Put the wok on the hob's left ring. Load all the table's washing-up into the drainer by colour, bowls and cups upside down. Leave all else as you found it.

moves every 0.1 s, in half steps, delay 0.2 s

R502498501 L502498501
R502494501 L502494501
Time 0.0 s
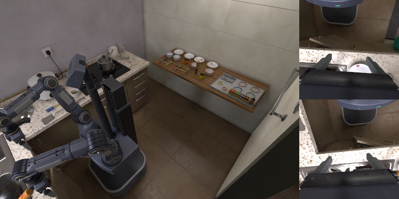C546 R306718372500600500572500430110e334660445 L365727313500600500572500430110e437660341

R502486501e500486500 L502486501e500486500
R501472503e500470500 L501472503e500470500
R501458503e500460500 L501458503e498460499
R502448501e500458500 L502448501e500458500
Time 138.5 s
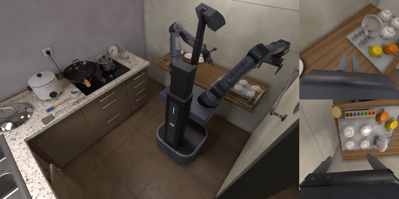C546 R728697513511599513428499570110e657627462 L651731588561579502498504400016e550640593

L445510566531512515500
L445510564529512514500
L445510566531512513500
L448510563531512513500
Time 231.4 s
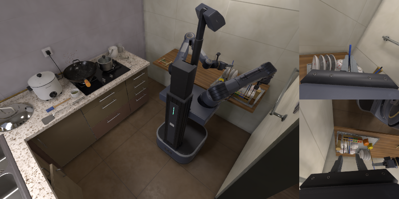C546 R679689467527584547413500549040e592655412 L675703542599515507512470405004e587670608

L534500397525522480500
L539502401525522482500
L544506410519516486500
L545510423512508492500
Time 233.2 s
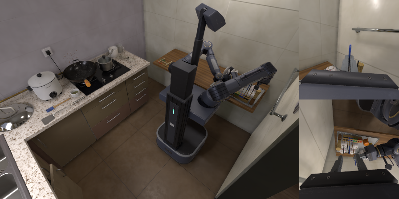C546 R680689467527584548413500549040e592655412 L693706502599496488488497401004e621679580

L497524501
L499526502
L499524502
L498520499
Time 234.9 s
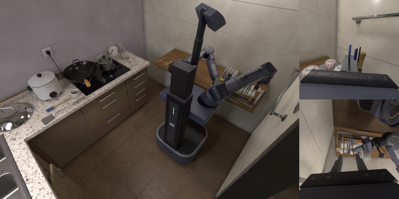C546 R680689467527584548413500549040e592655412 L694722502599497487487499401004e625689578

L499502502500500500500
hold
hold
hold
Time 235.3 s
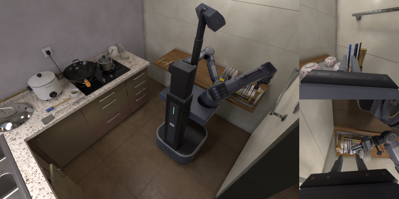C546 R680689467527584547413500549040e592655412 L695726501599499488488500401014e626690577

L470496505
L440492514499498502500
L427490541491492507500
L435488568479484513508
L453486593476480516500e451490566
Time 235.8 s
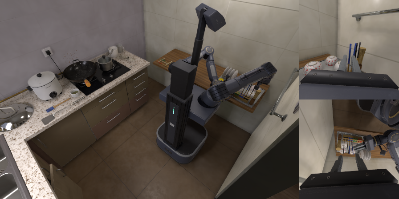C546 R680689467527584548413500549040e592655412 L689725503599500488488500401014e625690579

L470484609473478517500e435482579
L478486616473478517500
L479488615475478518500
L480488617473478519500
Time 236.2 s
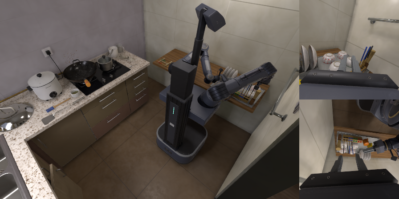C546 R680689467527584548413500549040e592655412 L678722521599510501503482402020e614688593

L479490613473478517500
L479494613475478518500
L479494615475478518500
L478496616473480517500
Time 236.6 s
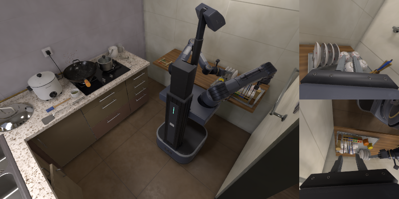C546 R679689467527584548413500549040e592655412 L674720546596525513521465409022e594684609

L478498612473480517500
L477498614475478518500
L474498610475478518500
L463500606475478518500
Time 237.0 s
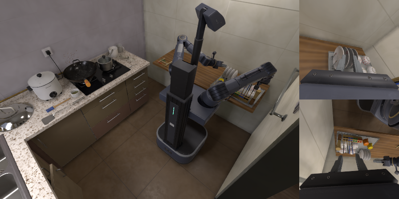C546 R679689467527584548413500549040e592655412 L670720571589541521541453422022e570679618

L452502601475480518500
L438502593473478517500
L429504583473476517500e419468475
L429506566478474517500e436476478
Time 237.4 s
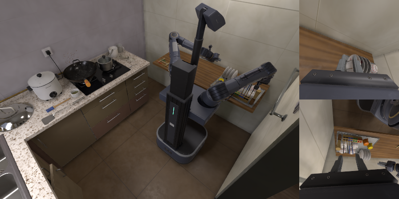C546 R679689467527584548413500549040e592655412 L664720592579555525557447437022e550670616

L432506554479472515500
L430506543479470515500
L428506537481470514500
L428506533481470514500e460484477
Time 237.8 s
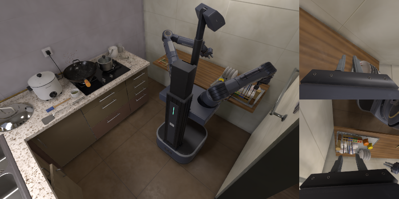C546 R679689467527584547413500549040e592655412 L648721610565570528575445462022e535664611

L424506531481470514500e460486477
L425506525481470514500e463484474
L420508521480468516500e464484472
L421508517481470514500
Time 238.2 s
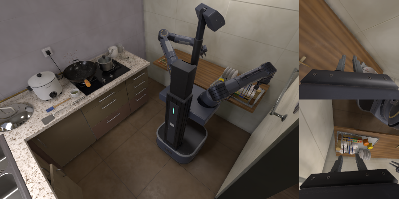C546 R679689467527584547413500549040e592655412 L632722618551581530586450488022e525660606

L419508518479470513500
L421512517481470514500
L421514517480470516500
L422518515480470516500
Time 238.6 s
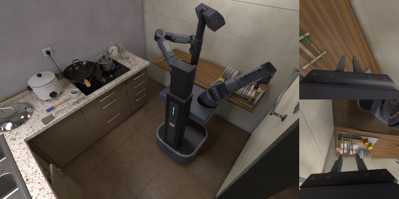C546 R679689467527584547413500549040e592655412 L615724622536589527590459515022e517657599

L425524514479470513500e479502487
L425530514479470513500e482508492
L430536512481470514500e488508497
L437546511480468516500e495512507
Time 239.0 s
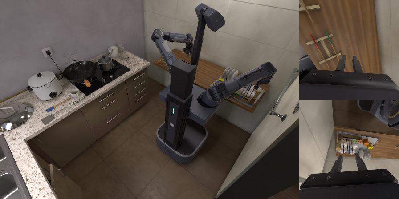C546 R679689467527584547413500549040e592655412 L598728626520596520587473541022e512655595

L447554508481470514500
L461560505481472514500
L473558502484476513500
L487552499490484509500
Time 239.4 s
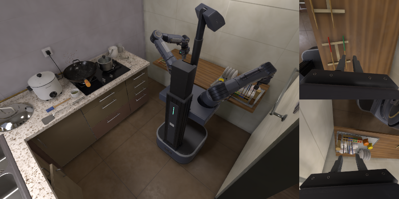C546 R679689467527584547413500549040e592655412 L584738628507599508577489563022e510658596

L494546498496492505500
L498528499499496502500
L501508498
hold
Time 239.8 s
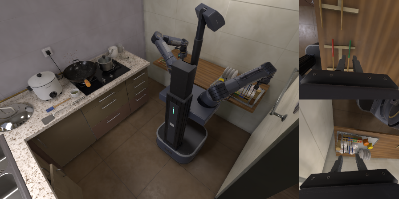C546 R679689467527584547413500549040e592655412 L580750629500600500569500573022e513663601

hold
hold
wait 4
L503512499e496516509
L504526500e498524514
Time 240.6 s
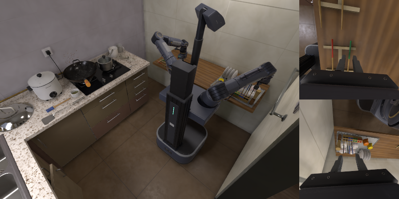C546 R679689467527584547413500549040e592655412 L580751629500600500568500573022e513664602

L502534501
L500534500
L501530498
L501524498
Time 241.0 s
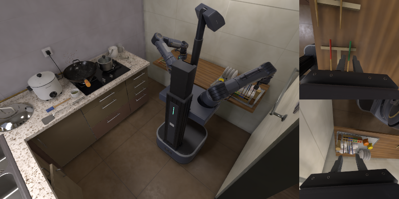C546 R679689467527584547413500549040e592655412 L581756629500600500568500573022e513668604

L501514498
hold
hold
L500498500501500498478
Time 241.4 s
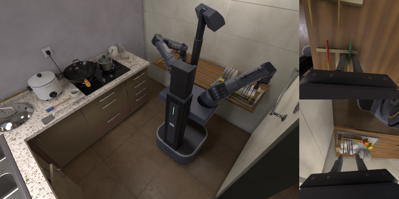C546 R679689467527584547413500549040e592655412 L581761629500600500568500573022e514670606

hold
hold
hold
hold
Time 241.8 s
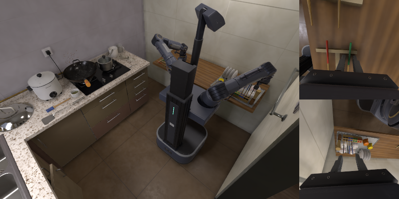C546 R679689467527584547413500549040e592655412 L581761629500600500568499573022e513670606

hold
hold
hold
L500470500500502500500
L503438499503504499500
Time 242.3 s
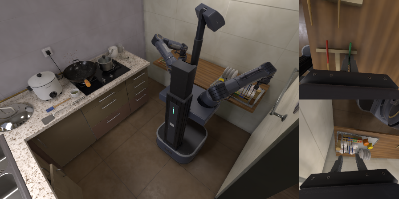C546 R679689467527584547413500549040e592655412 L581761629500600500568499573004e513670606

L509416499511512494500e489450463
L520406499519520491500e484448455
L534404497524524488500e493448454
L551408493526526489500e503452460
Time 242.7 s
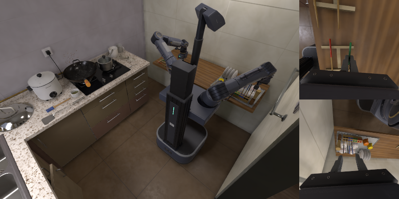C546 R679689467527584547413500549040e592655412 L582747629504600506573493568004e512663601

L567418491526526489500e513462475
L579428487525526487500e522472489
L591440484525526487500e530480501
L596454481527526487500e540486512
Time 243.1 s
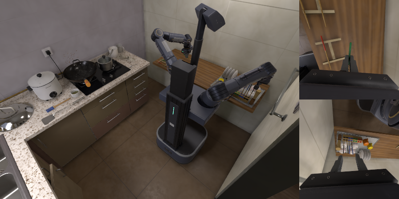C546 R679689467527584547413500549040e592655412 L594728627515596523583475550004e512653593

L602464479527526487500e547492522
L607472477525526487500e555496529
L606478475525526487500e561502532
L603480471527526487500e563506530
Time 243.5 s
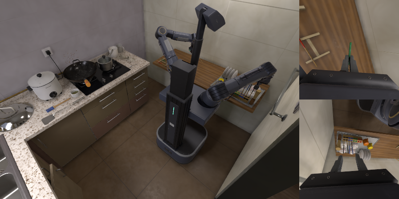C546 R679689467527584547413500549040e592655412 L616719623530588537588459526004e521649595

L603482460527526487500e568508528
L598482452525526487500e572508525
L588482443525526487500e570506520
L583482435527526487500e572506515
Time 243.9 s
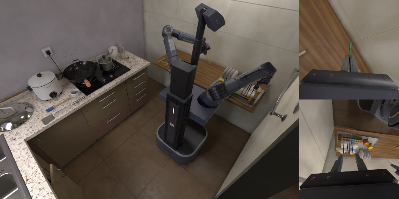C546 R679689467527584547413500549040e592655412 L638715615545576546586449500004e535650601

L572482430527526487500e567508510
L559484431524526488500
L548486431524526488500
L541486428525526487500
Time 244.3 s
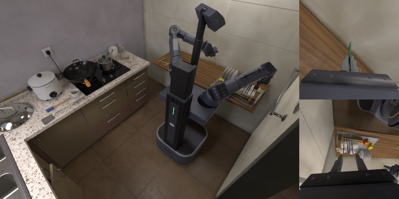C546 R679689467527584547413500549040e592655412 L655711601561562549578444473004e551652605

L535488426525526487500
L530488423527526487500
L525488419526526489500
L519488417524526488500
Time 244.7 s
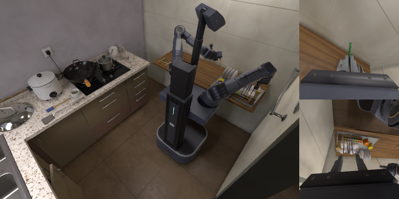C546 R679689467527584547413500549040e592655412 L664709585576546546565444448004e562653605

L517490418524526488500
L513490417527526487500
L513490417525526487500
L513492417525526487500
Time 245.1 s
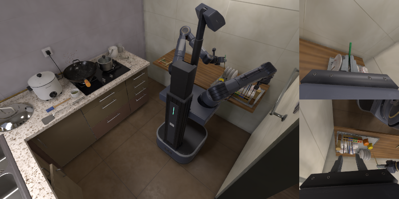C546 R679689467527584547413500549040e592655412 L669706567588531537548452427004e574654603

L513494417526526489500
L515494416526526489500
L517494416525526487500
L518494419525524487500
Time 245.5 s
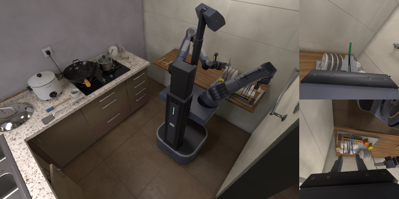C546 R679689467527584547413500549040e592655412 L672705549596516524528464411004e587656598

L521496418524526488500
L524498417526526489500
L527502420527526487500
L531504420524526488500
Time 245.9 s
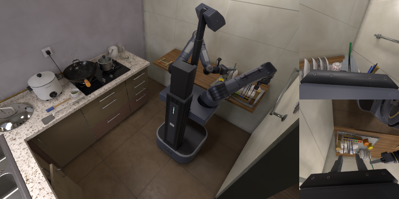C546 R680689467527584547413500549040e592655412 L676704530600504507507480402004e600658591

L537506427516518492500
L542510431510510496500
L540512445
L533510462
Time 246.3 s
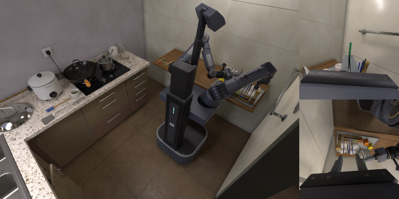C546 R679689467527584547413500549040e592655412 L684705513600496491491496400004e610662582

L517506481500502500500
hold
L497498501
hold
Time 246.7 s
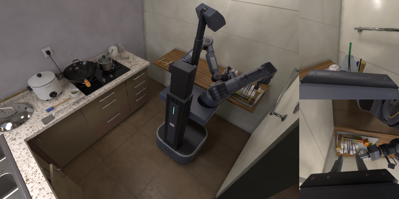C546 R680689467527584547413500549040e592655412 L690707506599496490490497401004e617666575

hold
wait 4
L497508503
L497518503498500499500
L497524501
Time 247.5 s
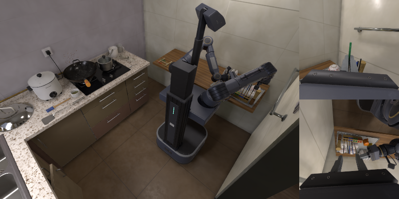C546 R680689467527584548413500549040e592655412 L690707506599497490490497401004e617666576

L497526501e512514492
L497526501
L497522501
L497520501
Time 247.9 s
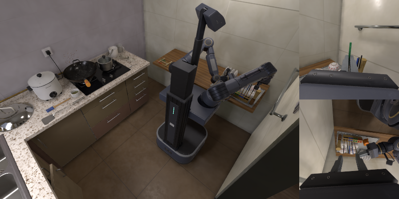C546 R680689467527584548413500549040e592655412 L690712506599496490490497401004e620669575

L497514501
hold
hold
hold
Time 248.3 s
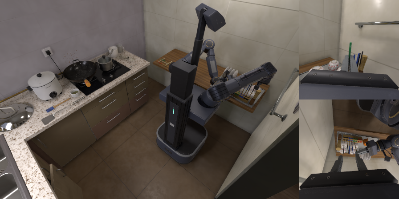C546 R680689467527584548413500549040e592655412 L690717506599496490490497401004e621672574

L501514498502500501500
L503530497504500502500
L503538497503500503500
L503536497503500503500
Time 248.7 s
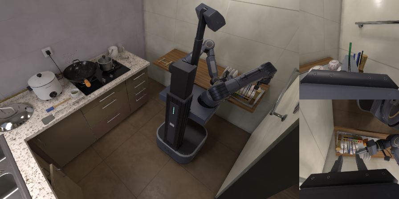C546 R679689467527584548413500549040e592655412 L690718506599497490490497401004e622673574

L502530496503500503500
L501524498503500503510
L500512500502500501500
hold
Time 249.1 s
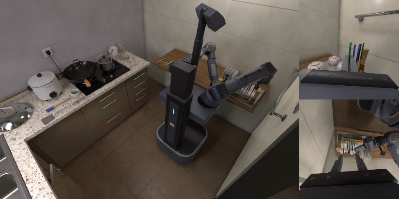C546 R680689467527584547413500549040e592655412 L691725505599499490490499401004e625678572

hold
hold
hold
hold
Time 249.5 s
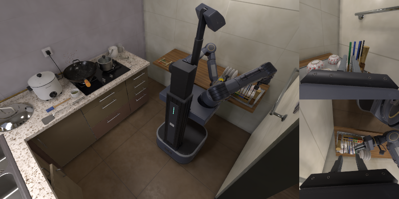C546 R680689467527584548413500549040e592655412 L691728505599500490490500401014e625679572

hold
L470498505
L441498512497498501500e494492508
L431498532490490504500e491498516
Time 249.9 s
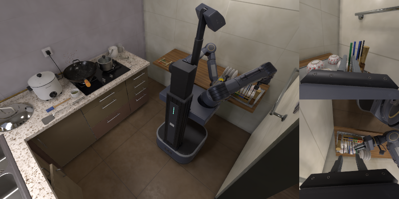C546 R680689467527584548413500549040e592655412 L691728505599500489489500401014e625679572

L437498554482480508508e489508528
L450498573476474510500e481510546
L466498588474472511500e471506555
L474498593474472511500
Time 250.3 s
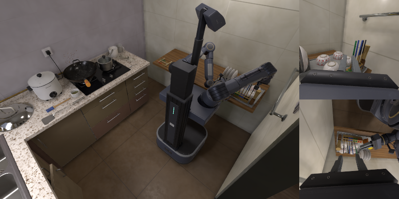C546 R679689467527584548413500549040e592655412 L678727511600503496497493400014e623679576

L477498592474474511500
L476498594474472511500
L475498591476472512500
L474498593476472512500
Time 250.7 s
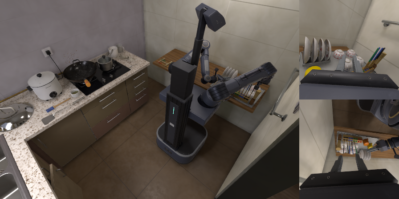C546 R680689467527584548413500549040e592655412 L672727531598513515518474405022e615680589

L474500593474474511500e427486556
L476500590474474511500e425484551
L474498589476474512500
L468500588476474512500
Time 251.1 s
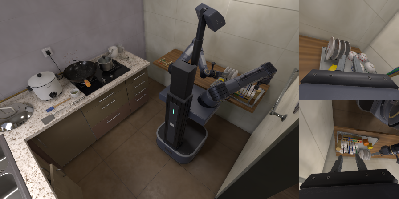C546 R680689467527584548413500549040e592655412 L667727551592525531539460417022e601679602

L465500585474474511500
L459500583474474511500
L456500581476474512500
L451500582476472512500
